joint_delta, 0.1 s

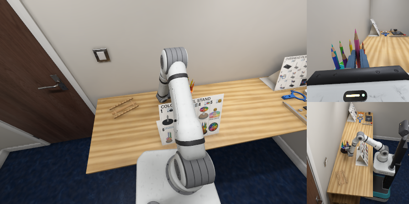R joints -6 55 113 -109 85 -12, 620 -155 175, 43 -90 -1, -90 -43 0, 10. Torso joints 559. Base. Camera 0 145 784, 62 -4 -78, -7 -100 0

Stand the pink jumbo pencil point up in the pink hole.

R500536484498506519490 B500500500
